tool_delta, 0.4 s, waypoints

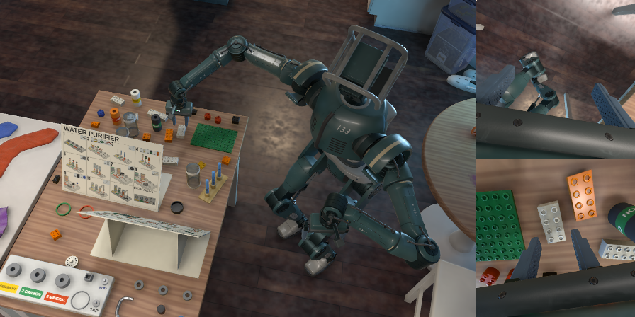R -202 1507 1279, -1 100 0, -100 -1 7, 43. L 329 1325 642, 0 100 0, -100 0 2, 110. Base. Camera 1567, 3 81 59, 100 -4 0

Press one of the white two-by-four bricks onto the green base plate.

R509497539 L500500500 B500500500
